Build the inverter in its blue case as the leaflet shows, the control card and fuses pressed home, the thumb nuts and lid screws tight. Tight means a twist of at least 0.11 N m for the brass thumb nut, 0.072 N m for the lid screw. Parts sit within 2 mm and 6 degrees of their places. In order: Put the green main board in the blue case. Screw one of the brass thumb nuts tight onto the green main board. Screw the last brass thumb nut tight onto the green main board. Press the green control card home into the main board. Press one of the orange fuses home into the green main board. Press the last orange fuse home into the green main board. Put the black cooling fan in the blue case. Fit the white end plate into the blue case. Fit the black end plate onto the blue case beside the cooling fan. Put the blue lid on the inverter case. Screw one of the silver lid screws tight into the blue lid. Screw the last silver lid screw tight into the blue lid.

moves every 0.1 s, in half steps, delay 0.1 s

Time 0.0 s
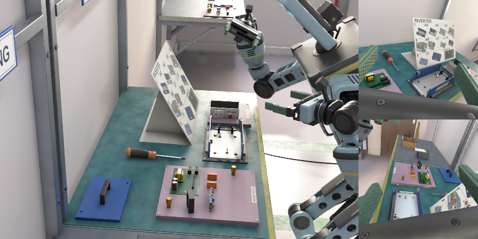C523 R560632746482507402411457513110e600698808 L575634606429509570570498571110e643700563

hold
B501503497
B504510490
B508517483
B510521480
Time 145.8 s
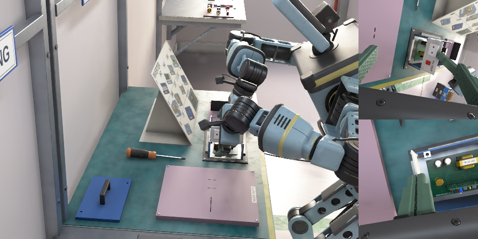C523 R542684662462593501508502600001e559635738 L536668614481565574504426567110e614646539

hold
R500522500
R500544500
R500554500
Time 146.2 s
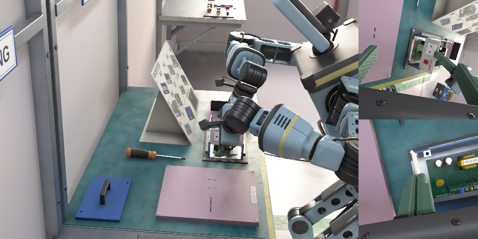C523 R542689662462593501508502600001e558638738 L536668614481565574504426567110e614646539

R501550498
R503540500
R500526500
R502514501
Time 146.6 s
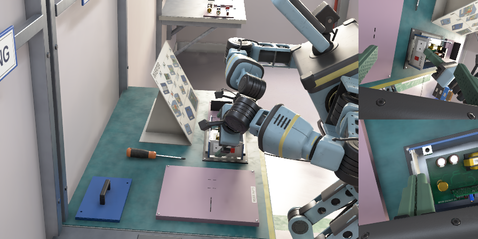C523 R542698662462593501508502600001e558642738 L536668614481565574504426567110e614646539

hold
hold
R500504500501500498513
hold
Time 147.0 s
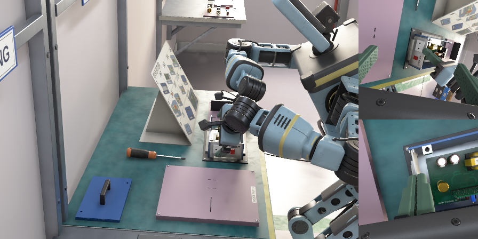C523 R542698662462593502508501600008e558643738 L536668614481565574504426567110e614646539

R500500500
hold
hold
hold
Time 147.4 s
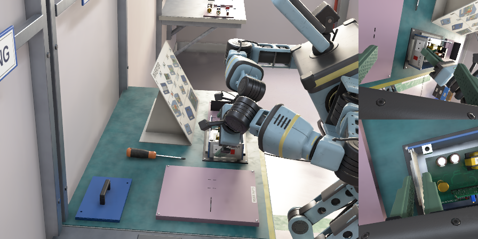C523 R542698662463593502508501600014e558643738 L536668614481565574504426567110e614646539

R500478503
R501460511500500500540
R503458544500500500540
R506466578500500500540
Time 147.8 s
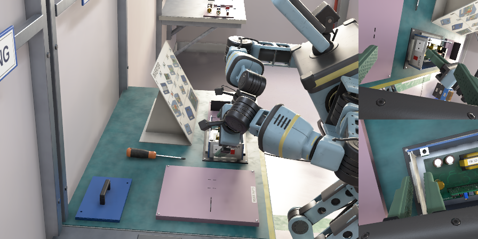C523 R542692666463593502508501600032e558639742 L536668614481565574504425567110e614646539

R507476599500500500538
R508484607500500497500e512486605
R509486611
R509486611
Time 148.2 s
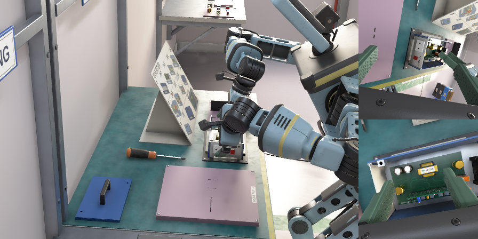C523 R544687689463593501507502600070e560637765 L536668614481565574504426567110e614646539

R509486611501500498500
R511488610
R511486610501500498500
R508486610503500497500e564498602
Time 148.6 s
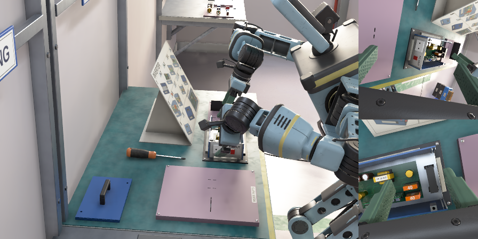C523 R546684713463593501507501600070e570637789 L536668614481565574504425567110e614646539

R508488610e574496599
R508488610501500498500
R511488610
R511484610501500498500
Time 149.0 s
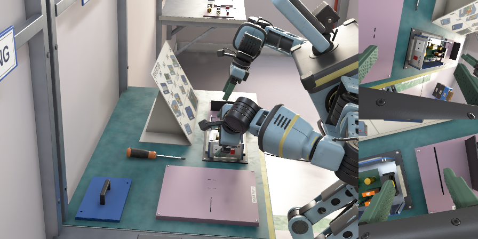C523 R548681737464593502507501600070e588638810 L536668614481565574504425567110e614646539

R508486610
R508486607500500497500
R508490594
R506492575
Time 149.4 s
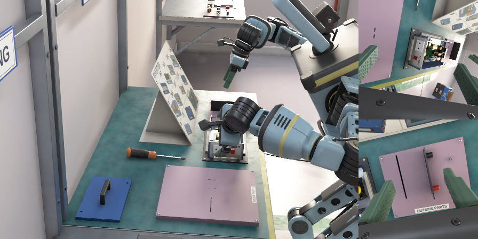C523 R550678760466594502507501600070e608642823 L536668614481565574504426567110e614646539

R504494542
R501498514
hold
R498500499
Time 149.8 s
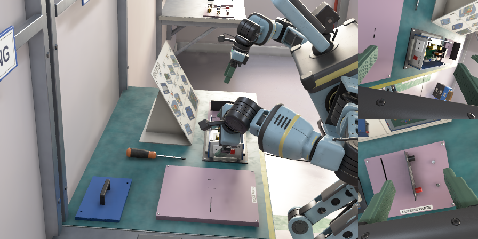C523 R550678765466594502507500600070e614642825 L536668614481565574504426567110e614646539

hold
hold
R499518492500498500460e497500497
R497540482500498500460e489502494
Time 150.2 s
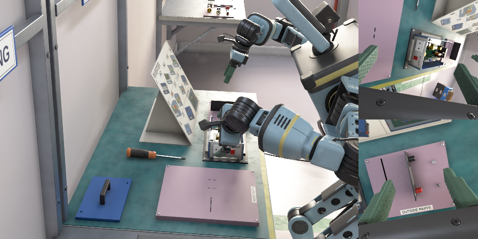C523 R550679765466594502506500600069e613642825 L536668614481565574504426567110e614646539

R495558475500500500460
R494566472500502500464
R494564479
R489556488
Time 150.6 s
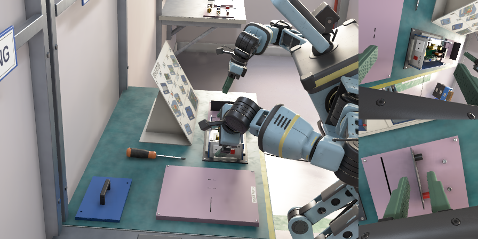C523 R549692759466594502507500600019e608646823 L536668614481565574504426567110e614646539

R487544497
R490532500
R494518501
hold
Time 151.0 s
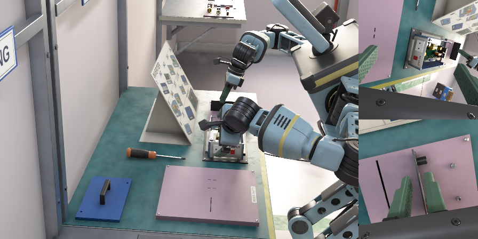C523 R547700759466594502507500600019e607649823 L536668614481565574504426567110e614646539

hold
R500500500500500500481
hold
hold
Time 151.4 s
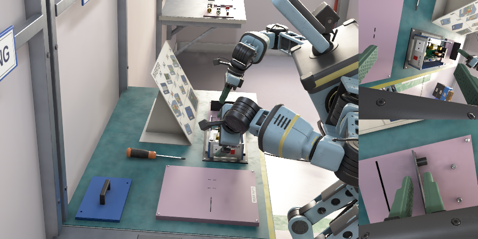C523 R547700759466594502507500600002e607649823 L536668614481565574504426567110e614646539

hold
hold
hold
R500484500
R500466500
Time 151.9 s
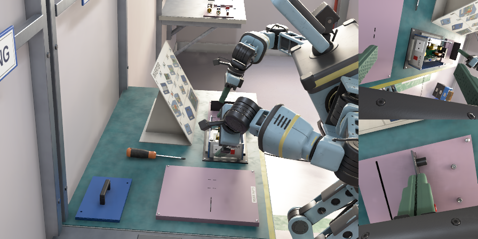C523 R547699759466594502507500600001e607648823 L536668614481565574504426567110e614646539

R500448500
R500438497e494470495
R499428479
R499428457
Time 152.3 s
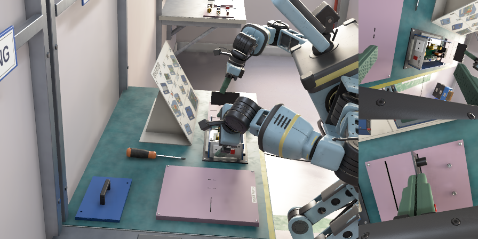C523 R547685757466594502507500600001e605643821 L536667614480565574504426567110e614645539

R498450431
R497476409
R496494398e411478432
R496500398e416478426
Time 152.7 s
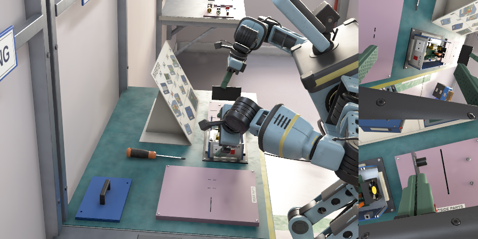C523 R546679739466594502507500600001e588638810 L536668614481565574504426567110e614646539

R498500402e424480422
R498498408e434482423
R498500421
R498500439
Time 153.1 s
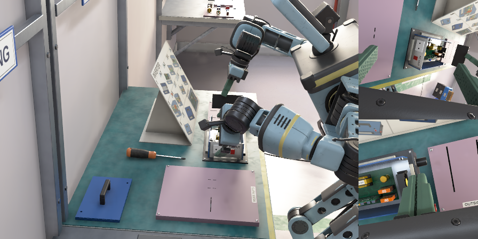C523 R546679719466594502507500600001e574634794 L536668614481565574504426567110e614646539

R500500469
R499500492
hold
R500500500498500499500
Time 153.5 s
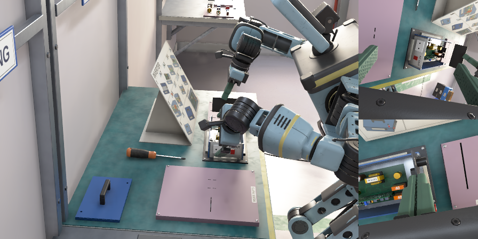C523 R545679715466594502507500600001e571634790 L536668614481565574504426567110e614646539

hold
R500502500
R500512500
R500524500502502501500
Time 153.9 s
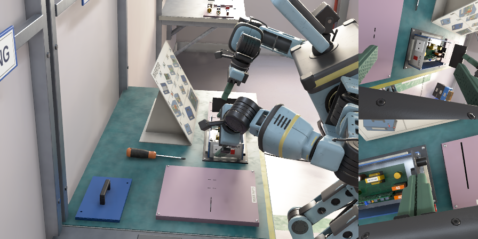C523 R545680715467594502507501600001e571634790 L536668614481565574504426567110e614646539

R500528500
R501522498
R500512500
hold
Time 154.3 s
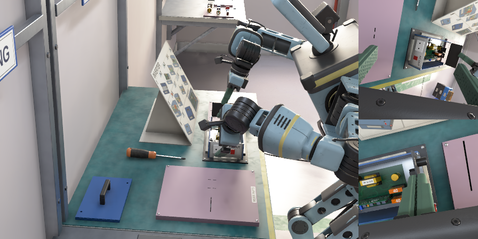C523 R545684715466594502508500600001e571637790 L536668614481565574504426567110e614646539

hold
hold
R500522500
R500544500
R500552500
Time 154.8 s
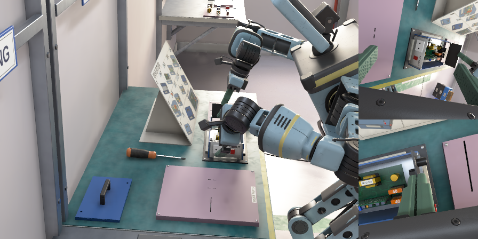C523 R545688715466594503508500600001e570640790 L536668614480565574504426567110e614646539

R501548498e497524500
R501538498e499516504
R501528498e498512499
R501514498
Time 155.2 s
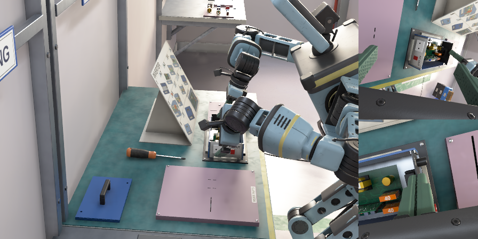C523 R545697715466594502508500600001e570644790 L536668614481565574504426567110e614646539

hold
hold
R501502498500500500513
hold
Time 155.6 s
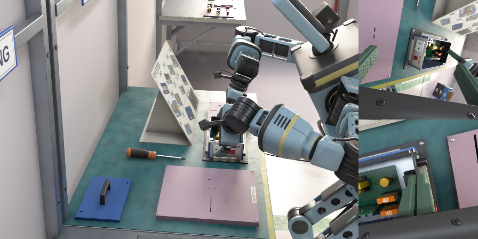C523 R545698715466594503508500600001e570644790 L536668614481565574504426567110e614646539

hold
hold
hold
hold
hold
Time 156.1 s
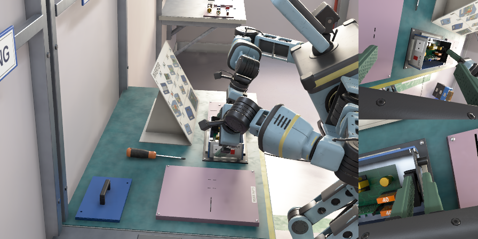C523 R545698715466594503508500600014e570644790 L536668614481565574504426567110e614646539

R499482502 L471510494491498505500
R499464504497500500540 L440520484481496510500
R500446516493500502540 L416528480474496512500
R504436529487500503540 L405532476472494516500
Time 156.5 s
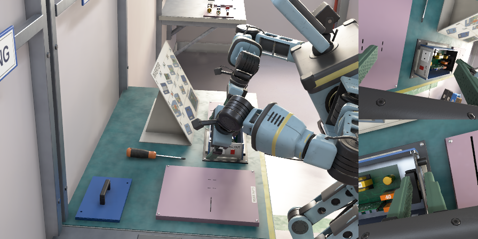C523 R545691716465594500508502600034e572641793 L525671611475572565507434575110e606645541

R507432545482500506540 L401532475470492517500
R508432556478502508540 L398530473469492516500
R508432563476502507540e588488582 L397530474468492517500
R508432563476500507533e553492546 L397532474468492517500e440478536
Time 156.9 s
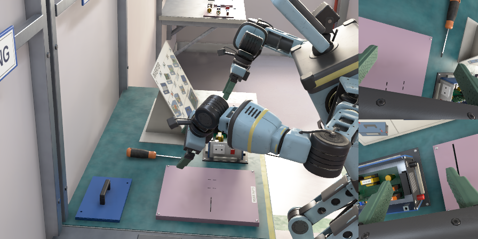C523 R547676728461591486508518598091e587638809 L503678606463580547510453588110e592644547

R510432560476500507500e595500568 L399530471468492517500e440476538
R509438559475500508500 L396524472469494519500e440484544
R508450550479500506500 L399532471468494517500e438496547
R504458537486500504500 L398526470468492517500
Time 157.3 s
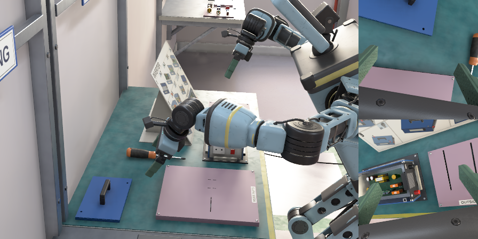C523 R549663740456585472507534594110e606639821 L481685601451583526510476597110e579640557

R500478518492500501500 L399528471470492517500
L407528475472494516500
L428526480477494512500
L453526487484496510500
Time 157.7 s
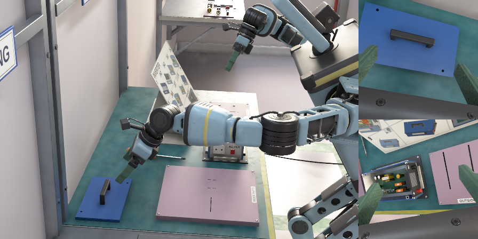C523 R549660742455584469506538592110e609639823 L462691596442581507507496600110e567642569

L478518492
hold
hold
L500500500
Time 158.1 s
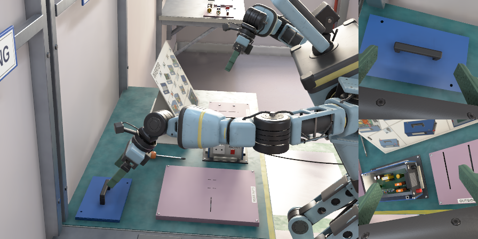C523 R549660742455584469506538592110e609639823 L459693595440580504506500600110e566643571

L497504500500500500496
L490524502
L482546503
L473558504
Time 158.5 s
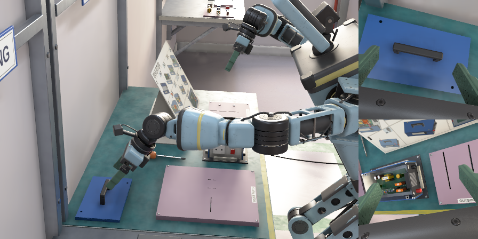C523 R549660742455584469506538592110e609639823 L457699595440580504506500600106e564646573

L468556505502500501500
L471546504
L477534502
L486518501
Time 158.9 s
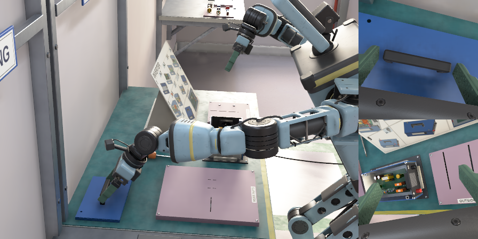C523 R549660742456584469506538592110e609639823 L451709596440580505506499600106e559652581

hold
hold
hold
L500500500500500500460
L500500500500500500460
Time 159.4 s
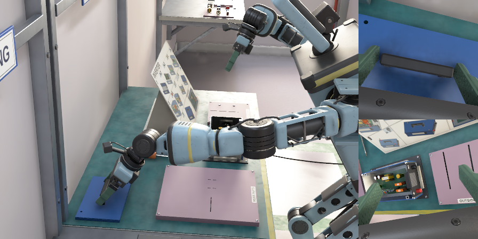C523 R549660742456584469506538592110e609639823 L450710596440580505506499600101e558653582

L500500500500500500460
L500500500500500500460
L500500500500500500490
L500500500500500500490
L500500500500500500490
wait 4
L500472500
L502440501
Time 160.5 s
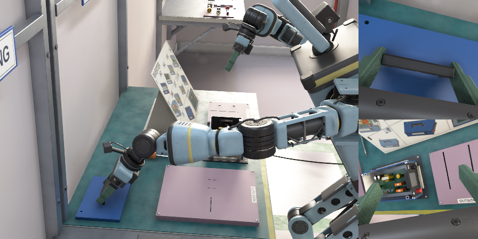C523 R549660742456584469506538592110e609639823 L450709596440580505506499600090e559652581

L505410504
L514402509e512446482
L538418526e525442463
L565448543e535456448
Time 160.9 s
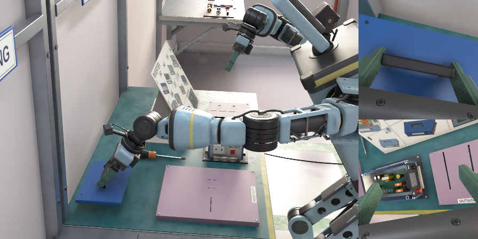C523 R549660742456584469506538592110e609639823 L452691597440580505506499600090e562641576

L582476555
R500498500 L587492561501500498500
L589500565
L587502567
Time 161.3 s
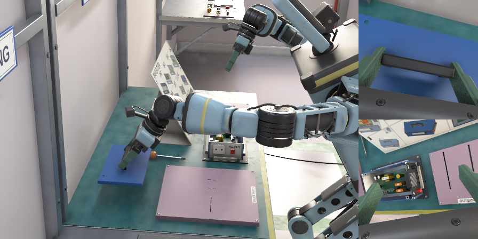C523 R549660742456584469506538592110e609639823 L470686609440580504506499600090e570637566

L586502568
L585502570e512484492
L584502571e504488498
L582500573e498488506
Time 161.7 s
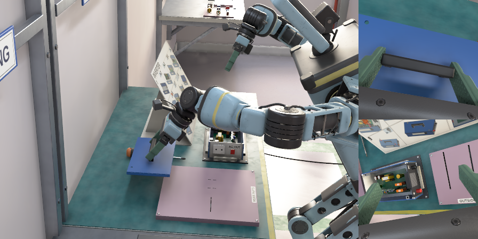C523 R549660742456584469506538592110e609639823 L489686624440580504506499600090e573635564

L580498576
L581506577
L576496581
L574500579
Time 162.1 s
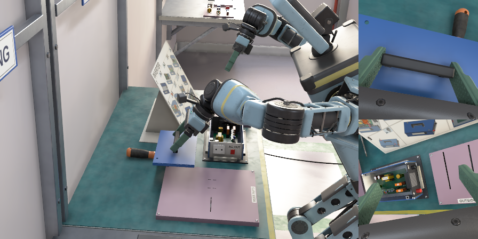C523 R549660742456584469506538592110e609639823 L506686640440580505506499600090e569632568

L574500579e468480549
L575500582
L571500584
L569502586e461484582
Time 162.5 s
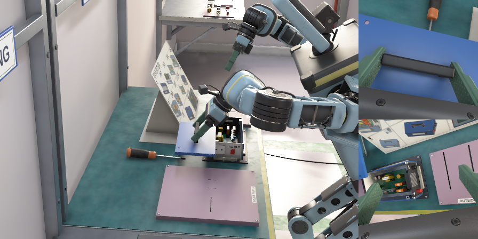C523 R549660742456584469506538592110e609639823 L523686657440580505506499600090e561629581

L568498587e463482592
L567498586e468484598
L565500587e473488605
L559500582e480492603
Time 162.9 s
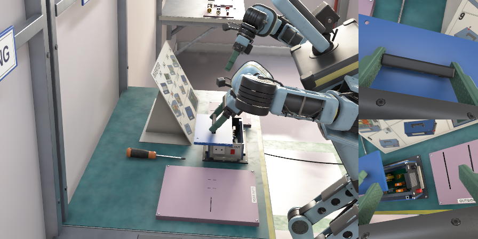C523 R549660742456584469506538592110e609639823 L537686676441580504506499600090e554625603

L547506565e488498586
L533510545
L518508522
hold
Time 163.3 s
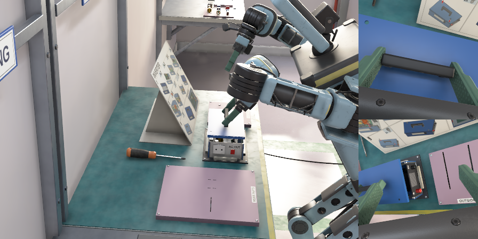C523 R549660742456584469506538592110e609639823 L547687689441580505506499600090e552626616

hold
hold
L499508502499500502500
L499516502499502502500
